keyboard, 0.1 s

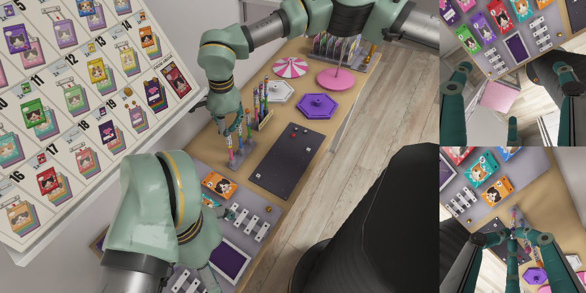R -50 512 458, -3 100 -4, 21 4 98, 8, tips 0 -12 146, 11 6 146, -10 6 146. L -91 443 109, 0 100 0, 60 0 80, 142, tips 0 82 147, 71 -41 147, -71 -41 147. Camera 699, -11 79 61, 99 14 0

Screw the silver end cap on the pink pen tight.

R> e12 x8
